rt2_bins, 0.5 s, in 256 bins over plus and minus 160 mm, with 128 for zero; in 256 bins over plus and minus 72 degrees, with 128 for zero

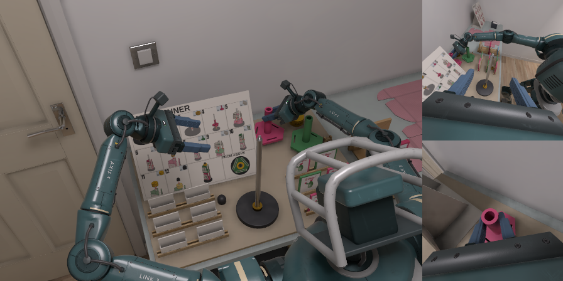R 753 -129 118, 54 55 -64, 71 -71 0, 28. L 440 193 431, 1 -88 -48, -100 0 -1, 80. Base. Camera -299 335 1202, 67 -15 -73, -29 -96 -6

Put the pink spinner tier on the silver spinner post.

0 128 128 136 128 128 128 255 128 128 128 128 128 128 70 128 128 128
